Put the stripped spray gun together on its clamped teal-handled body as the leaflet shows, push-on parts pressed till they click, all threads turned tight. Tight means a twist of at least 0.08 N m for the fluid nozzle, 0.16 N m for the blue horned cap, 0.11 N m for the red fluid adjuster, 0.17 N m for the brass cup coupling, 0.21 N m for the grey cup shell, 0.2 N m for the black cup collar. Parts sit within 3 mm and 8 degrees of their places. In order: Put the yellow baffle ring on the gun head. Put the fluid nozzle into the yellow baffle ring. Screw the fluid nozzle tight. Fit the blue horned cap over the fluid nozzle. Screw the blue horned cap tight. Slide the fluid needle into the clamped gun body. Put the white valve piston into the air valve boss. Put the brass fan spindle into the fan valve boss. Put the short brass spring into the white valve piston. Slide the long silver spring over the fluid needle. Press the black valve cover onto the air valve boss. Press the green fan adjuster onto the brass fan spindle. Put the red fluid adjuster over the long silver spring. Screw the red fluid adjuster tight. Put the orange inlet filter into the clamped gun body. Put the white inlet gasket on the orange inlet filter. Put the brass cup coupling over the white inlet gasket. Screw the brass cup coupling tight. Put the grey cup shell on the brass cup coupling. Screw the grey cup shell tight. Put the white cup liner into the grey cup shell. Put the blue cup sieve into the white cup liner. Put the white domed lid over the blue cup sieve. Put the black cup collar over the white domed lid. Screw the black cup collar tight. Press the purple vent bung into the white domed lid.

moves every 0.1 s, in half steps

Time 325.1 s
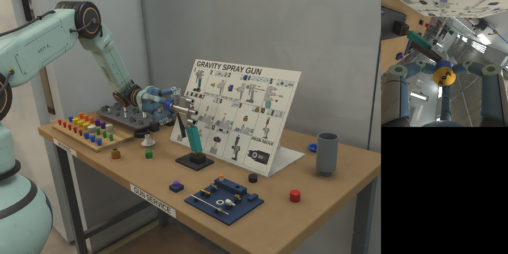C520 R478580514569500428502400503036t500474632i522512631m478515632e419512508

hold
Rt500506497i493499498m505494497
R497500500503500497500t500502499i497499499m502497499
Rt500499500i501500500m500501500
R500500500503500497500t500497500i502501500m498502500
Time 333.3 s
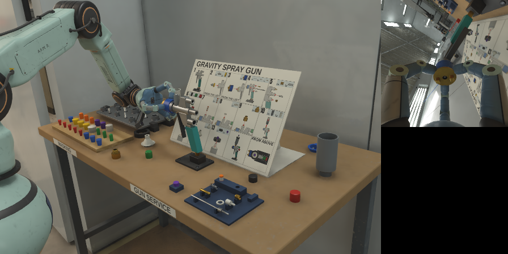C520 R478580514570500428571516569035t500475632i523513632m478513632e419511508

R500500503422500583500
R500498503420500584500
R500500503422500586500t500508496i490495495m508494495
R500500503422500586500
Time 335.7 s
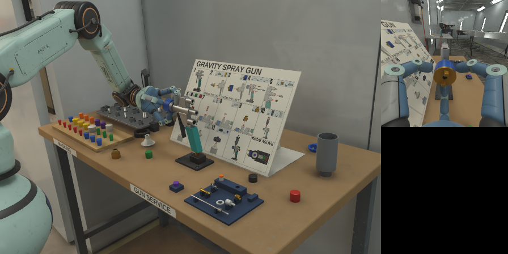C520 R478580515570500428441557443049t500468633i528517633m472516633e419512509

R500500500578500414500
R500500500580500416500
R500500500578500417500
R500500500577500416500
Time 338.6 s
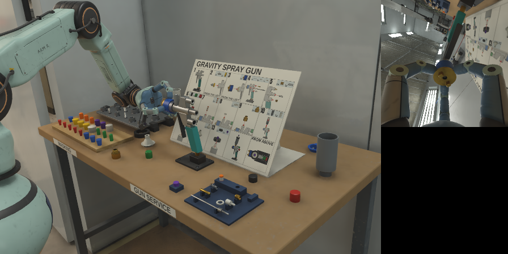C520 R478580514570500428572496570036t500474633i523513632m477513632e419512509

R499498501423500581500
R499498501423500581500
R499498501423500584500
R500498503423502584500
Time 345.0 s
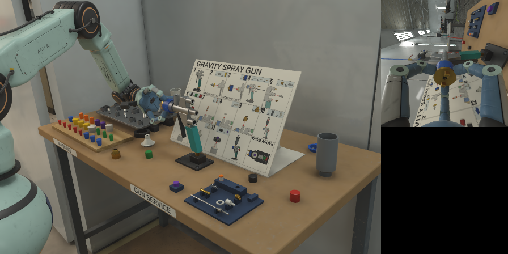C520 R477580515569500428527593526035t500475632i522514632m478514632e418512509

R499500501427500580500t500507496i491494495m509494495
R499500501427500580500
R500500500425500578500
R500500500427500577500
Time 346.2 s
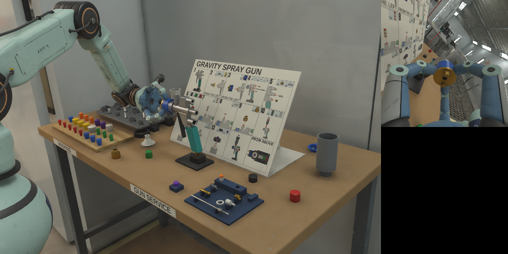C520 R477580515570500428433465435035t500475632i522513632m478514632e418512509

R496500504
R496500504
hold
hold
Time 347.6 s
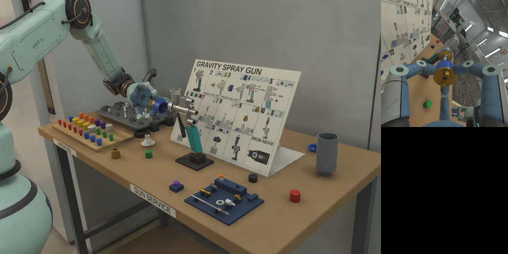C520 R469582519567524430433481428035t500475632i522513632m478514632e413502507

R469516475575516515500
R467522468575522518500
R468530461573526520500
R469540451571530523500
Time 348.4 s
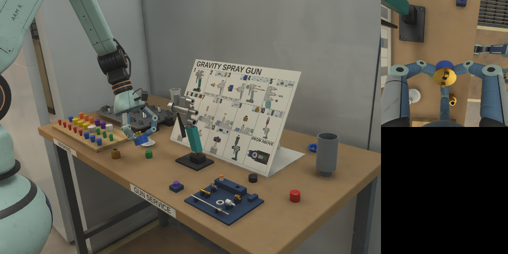C520 R453603499523594477406515469035t500475632i522513632m478514632e418468476

R481564440547534534500
R490552457534526525500i491495496m510495495
R497540470519516514500
R498528485509506508500
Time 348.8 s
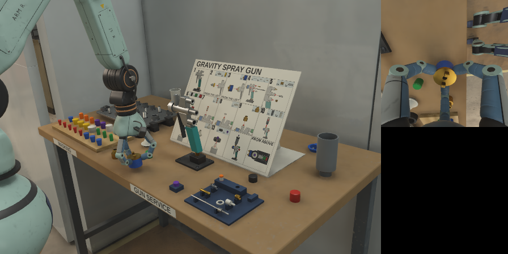C520 R450615489503600499400503491035t500475632i522513632m478514632e428470470

R498520496
R499512499
R500506500
R500502500
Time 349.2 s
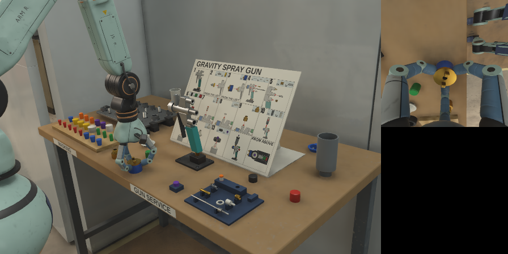C520 R450618489501600501400501492035t500475632i522513632m478514632e430472471

Rt500506497i493496497m507496497
R500502500500502500500t500502499i497498499m503498499
Rt500499500i501500500m499500500
R500500500500502500500t500497500i502501500m498501500
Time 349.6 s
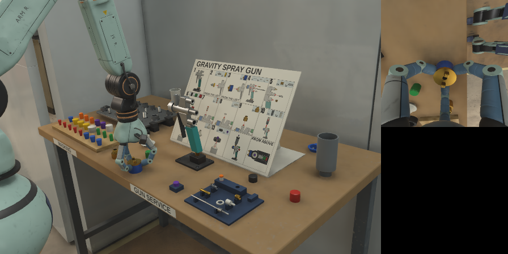C520 R450618489501600501400501493037t500474632i523514632m477515632e430472471

Rt500495500i504503500m496502500
Rt500493502i506504502m494503503
Ri505503502
Ri503501502m497501502
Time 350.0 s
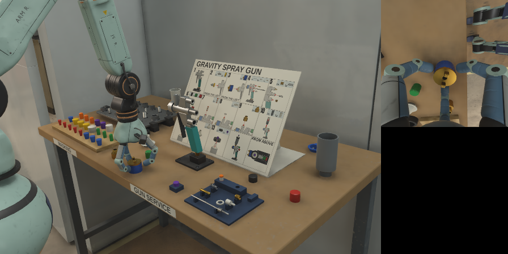C520 R450618489501600501400501493050t500467634i528517634m472517634e430472471

R500486500
R499468501t500505499i496497499m504497498
R499464501499500499500t500503498i497498499m502498499
R502468504497498497500t500505497i493496497m507496497
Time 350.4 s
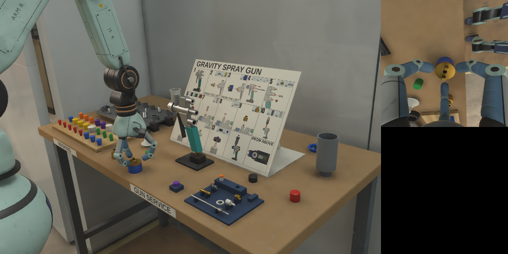C520 R449612489502600500400502493046t500470633i527516634m473516634e427468468

R508472518490488494500t500507499i494496499m506496499
R513472533479476487500t500502499i496498497m504497497
R523464552466462478500t500506497i491495494m509494494
R530456566456452472500t500501500i498499500m501499500
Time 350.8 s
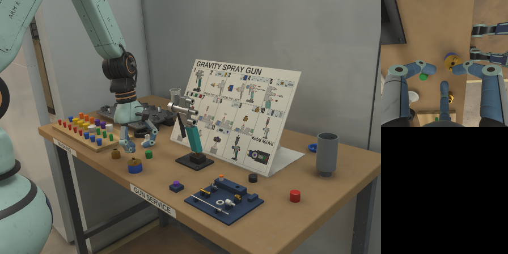C520 R453605495512598487404509475032t500475631i520512630m480511630e421467471

R534452573446448471500t500506499i493496498m507496498
R536450574437446474500t500509497i490494495m510494495
R533454569432448480500t500501501i501501502m499501502
R528458559428452485500t500497503
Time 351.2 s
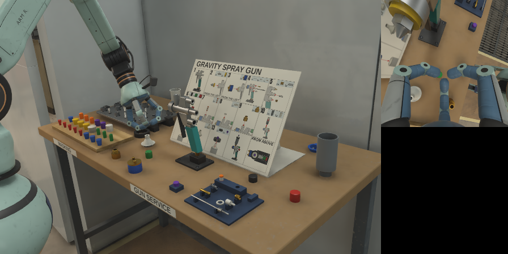C520 R461594510541580457424505436015t500482629i512507627m488507627e416476486

R524464545423458488500i507504505
R522468535420462491500m497502502
R520474529416468495500
R520478520413474498500
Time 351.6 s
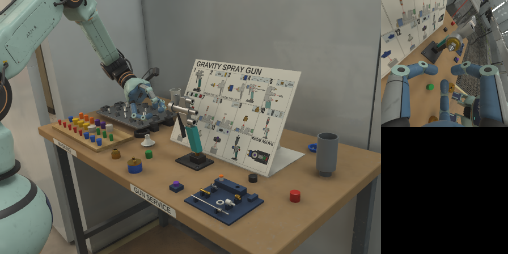C520 R467585519562545435444468424028t500478633i519511632m481511632e413493502

R519484514415480500500
R516488509422488501500
R514494502438494501500
R515498495460498500500
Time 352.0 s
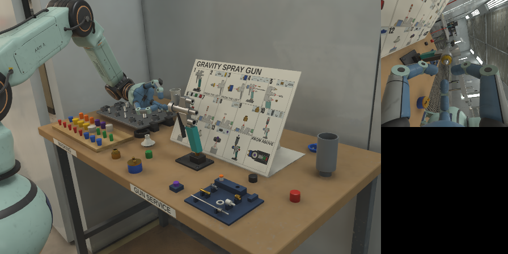C520 R471581521570506428450432446028t500478633i519511632m481511632e414512510

R512500489480500501500
R511500488
R508500491
R504502496
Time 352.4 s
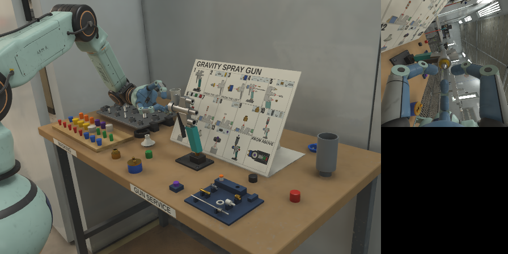C520 R473580519570500428451427452028t500478633i519511632m481511632e416514510

hold
hold
hold
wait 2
R511498488
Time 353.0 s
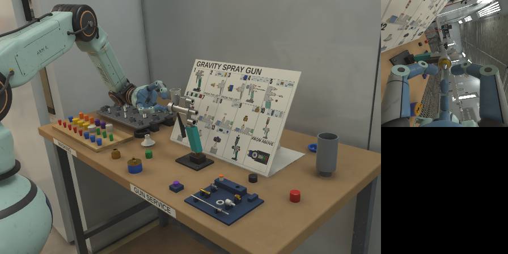C520 R474581519570500428451427452028t500478633i519511632m481511632e416514510

R520498478
R525500474
R523500477t500507500i495497500m505497500
R513500485497500500500t500503499i497498499m502499499
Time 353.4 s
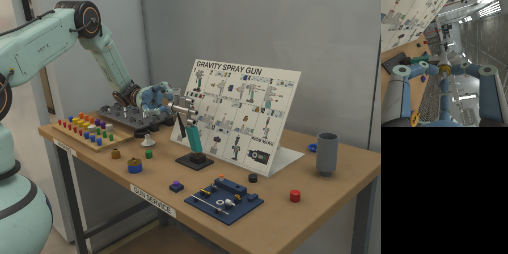C520 R479580514570500428451427453023t500481633i517510632m483510632e419512508

Rt500510495i489494493m511494493
Rt500504500i496498500m504498500
hold
Rt500497502i503501503m497501503
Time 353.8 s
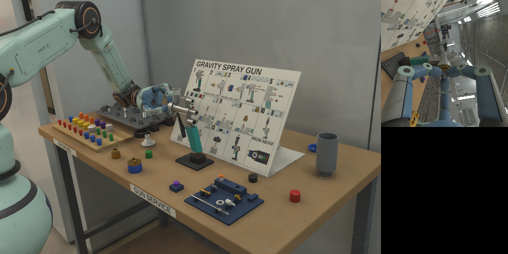C520 R479580514570499428451427453013t500486632i512507632m488507631e419512508

Rt500500499i499499499m502499499
Rt500503498i496497498m504497498
Rt500504498i495497497m505497497
Rt500504499i495497498m505497498
Ri495497497m505497497
R500500500503500497500t500503498
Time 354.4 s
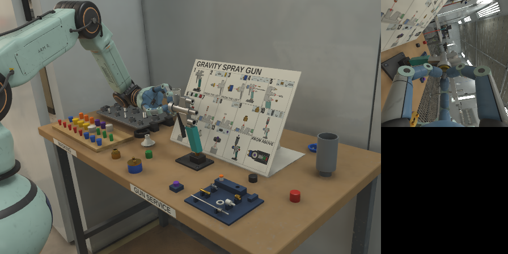C520 R479580513570499428451427453010t500486632i511506631m489507631e419512508

R500500500516500485500
R500500500527500473500t500503498
R500500500520500478500t500504498i494498497m506496496
Ri493498496
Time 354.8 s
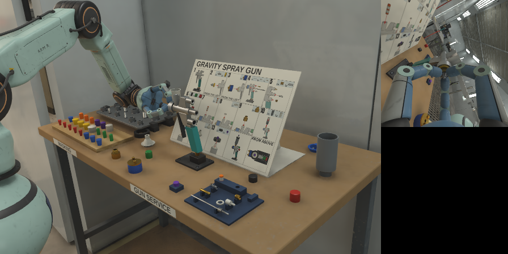C520 R479580514569499428442441444011t500486632i512505631m489508632e419512508

Rt500505497i492498495m506494495
Rt500506496i491498494m507494494
R501500499503500497500i490498494m508493494
R501500499515500484500t500507496i489497493m508493493
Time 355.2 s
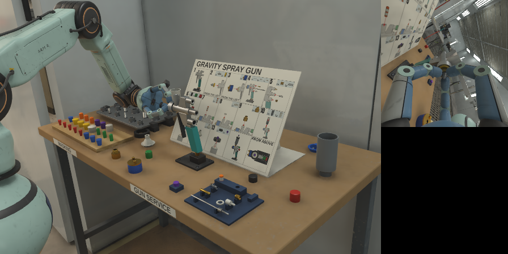C520 R479580514569499428440444443011t500486632i512505631m489508632e419512508

R501500499527500473500i488497493m509492493
R501500499521500479500t500508495i487497492m509491492
Ri486498491m509489491
Rt500509494i485498490m510488490
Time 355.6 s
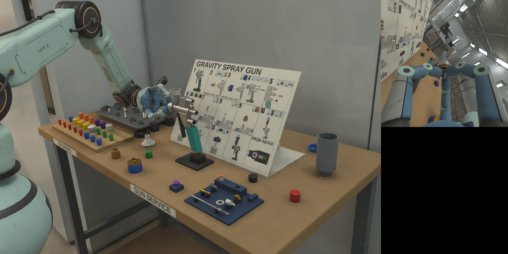C520 R479580514569499428434459437012t500486632i513504632m490509632e419512508

hold
R501500499503500497500t500510493i483498489m511487489
R501500499516500482500
R501498499526500470500t500511493i481497488m512486488
R501498499520500478500t500511492i481497487m512485487
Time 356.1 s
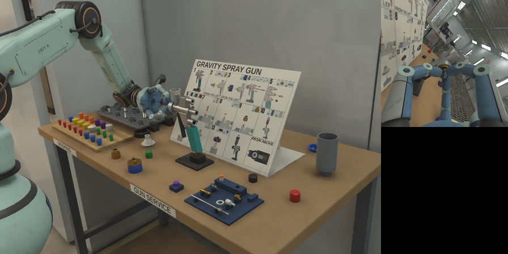C520 R478580514569499428430473433012t500486632i513504632m490510632e419512508

R501500499508500491500t500512492i480497487m512483486
Rt500512491i479497486m513482485
hold
Rt500510493i485495489m513488488
R501500499501500499500t500504498i494499497m504495497
R501500499503500497500t500499500i501501500m499500500
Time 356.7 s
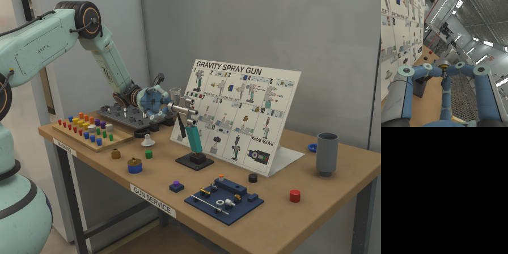C520 R478580514569499428430478433012t500486632i513504632m490511632e419512508

Rt500497500i503502500m497502500
Rt500494500i505503500m495503500
Rt500494500i505505500m494501500
Ri503504501m495499501
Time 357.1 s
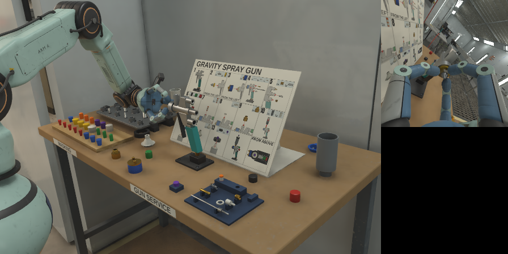C520 R479580513569499428429479432022t500481632i517507632m486513632e419512508

R499500501t500499501i501503501
R489500512
R477500523503500500500t500495500i504504500m494502500
R470504522513500503500t500487502i511507502m488506502
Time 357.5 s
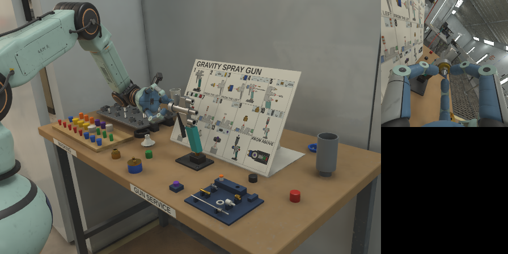C520 R476580516569500428429480432027t500478633i519510633m482511633e418513509

R467508516526500510500
R468514503543502514500
R467520492556506518500t500498500
R468526482564510522500i501501500
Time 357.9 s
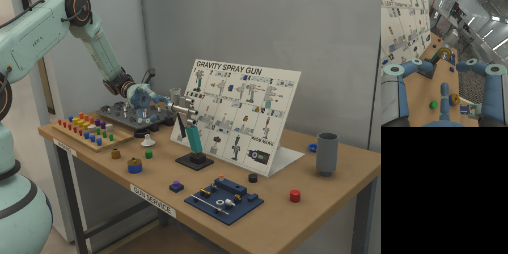C520 R469584517567528431430494429050t500466635i529516634m472517635e414501506

R469528475564512524500
R470532468563516526500
R471534461560518526500
R470536455561520527500
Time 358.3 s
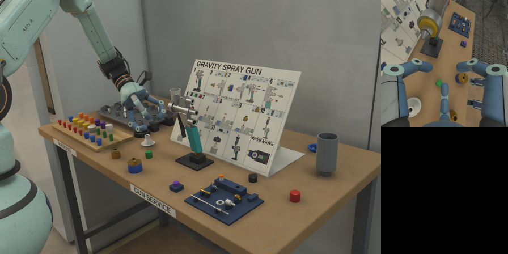C520 R462593510551568447422511439051t500467634i529517634m471517635e414481493

R471536448559524530500
R471536442556526533500
R471534439553526534500
R472532438552526535500
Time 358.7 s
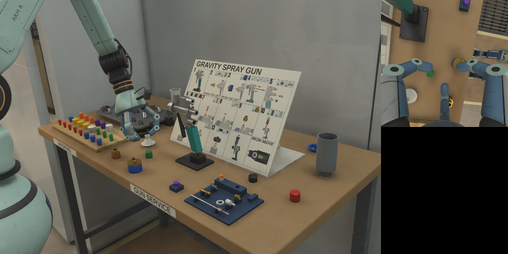C520 R454602499524594474409512460051t500467634i529517634m471517635e418468476

R477528445546524535500
R485520457534520528500
R491516471524514518500
R495514485512506511500
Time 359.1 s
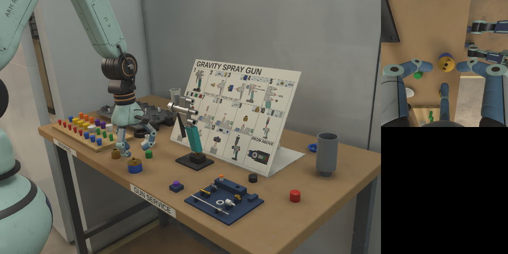C520 R450607489502600499403502477051t500467634i529517634m471517635e423464465

R498512496
R500508500
R499506501
hold
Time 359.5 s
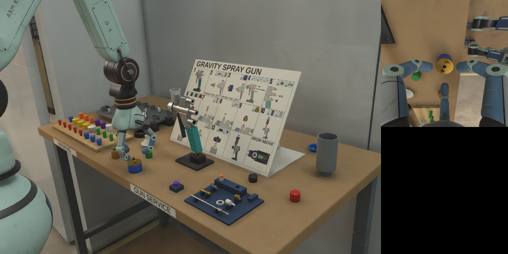C520 R449608489500600500403500477051t500467634i529517634m471517635e425465465

hold
hold
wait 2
R501520499
R501540499
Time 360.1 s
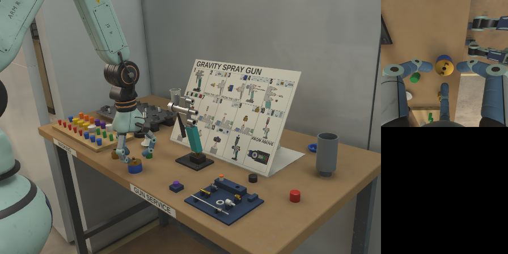C520 R449612489500600500403500477051t500467634i529517634m471517635e426467467

R501544499
R501534499t500505498i496498498m504497498
R500518500
Ri496498499
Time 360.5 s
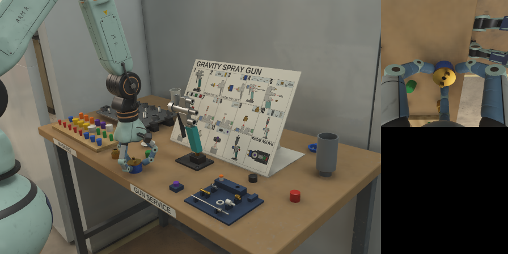C520 R449618489500600500403500477043t500471633i526515633m475515633e431472471

Ri495497500m504497500
R500500500m504498500
hold
Rt500503500i498499499m502499499
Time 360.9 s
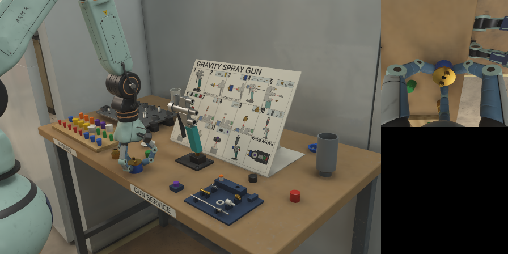C520 R449618489500600500403500477039t500471632i523513633m477513633e431472471

Rt500506498i494497496m506497496
Rt500509497i490494494m510494494
Rt500509496i488493493m512493493
R500498500t500506497i492496496m508495496
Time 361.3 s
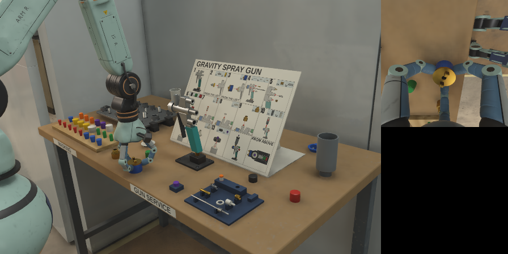C520 R449618489500600500403500477036t500474632i522513632m478513632e431472471

R501488501499502499500
R502476504497504497500
R505468512490510491500
R511464521483516483500
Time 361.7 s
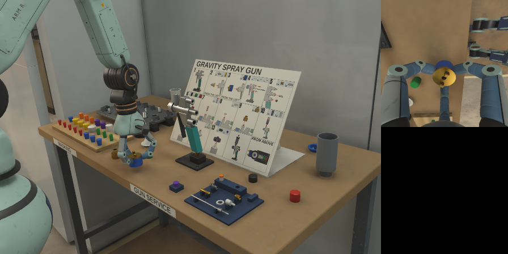C520 R450612490505600495402504482036t500474632i522513632m478513632e427469470

R515458532477524474500t500507497i491495496
R517450541472532465500i490495495m509494495
R522442551469538457500t500508496i489494494m511494494
R521440561468540448500
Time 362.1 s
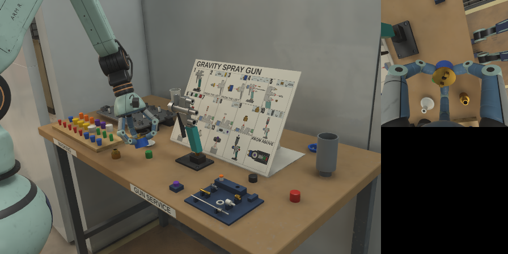C520 R455600499528592471405530503036t500474632i522513632m478513632e418468475

R518440567469542441500i490494494m510494494
R517448566472540435500m510494495
R515458561473536431500
R518466556476532428500
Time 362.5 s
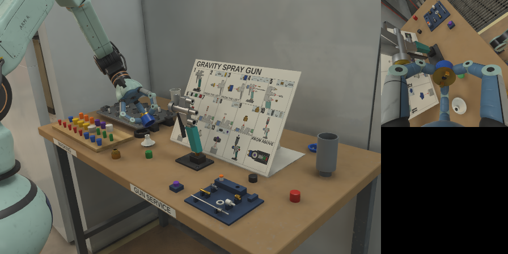C520 R460589513554563444434573517035t500474632i522513632m478513632e413480492

R521474548477526426500
R527480539481522425500
R530484532482516423500i490495495m509494495
R532488521484510430500
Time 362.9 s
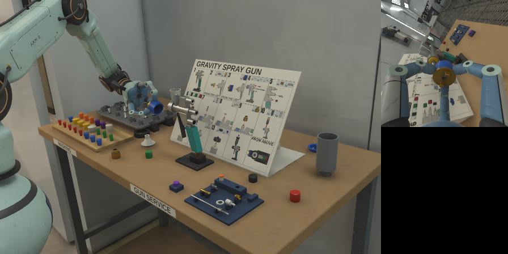C520 R467582521568520430485598513035t500474632i522513632m478513632e412502507

R532492512485506441500
R528496498491502462500
R522500487496500483500
R516500485497500495500t500506497i492496496m508495496
